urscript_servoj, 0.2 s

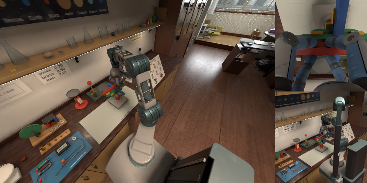R joints 64 -50 22 83 -5 74 -59, 544 -240 245, 2 2 -100, 65 76 3, 32, tips 0 -25 157, 25 0 157, 0 27 158, -27 0 158. Torso joints 564. Base. Camera -5 104 777, 47 -51 -72, -74 -68 0
servoj([1.1219, -0.8750, 0.3836, 1.4486, -0.0887, 1.2903, -1.0297])
rq_move(203)
set_thumb([0.000, -0.025, 0.157])
set_index([0.025, 0.000, 0.157])
set_middle([0.000, 0.027, 0.158])
set_ring([-0.027, 0.000, 0.158])
set_torso([0.564])
set_base([0.000, 0.000, 0.0000])

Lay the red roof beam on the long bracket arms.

servoj([1.1203, -0.8723, 0.3815, 1.4452, -0.0916, 1.2953, -1.0274])
rq_move(177)
set_thumb([0.000, -0.035, 0.157])
set_index([0.035, 0.000, 0.157])
set_middle([0.000, 0.035, 0.157])
set_ring([-0.036, 0.000, 0.157])
set_base([0.000, 0.000, -0.0002])
